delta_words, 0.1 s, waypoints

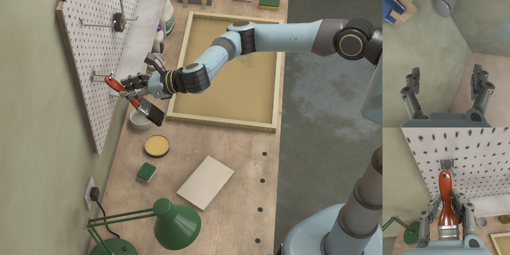R -194 1169 1011, -90 41 18, 21 4 98, 24. L 613 1449 383, -77 50 -40, 61 37 -70, 104. Camera 1684, 0 80 60, 100 0 0

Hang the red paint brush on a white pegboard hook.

R left 10 down 9 tipaway 1 cw 1 tipleft 12 close 24
